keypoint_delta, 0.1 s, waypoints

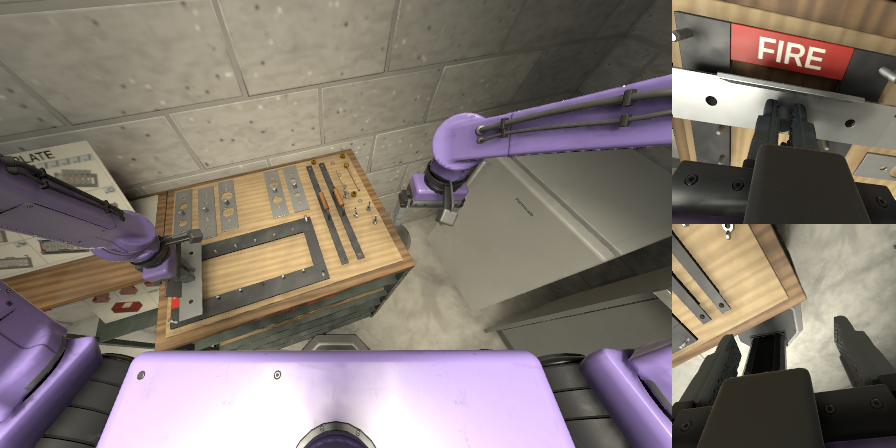R 195 433 288, 0 100 0, 100 0 0, 94. L -388 567 200, 0 100 0, -32 0 95, 14. Base. Head 0 58. Camera 631, 0 85 53, 100 0 0

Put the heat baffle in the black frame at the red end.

R500500501 L500500500504501486495501513 B500500500 E499499
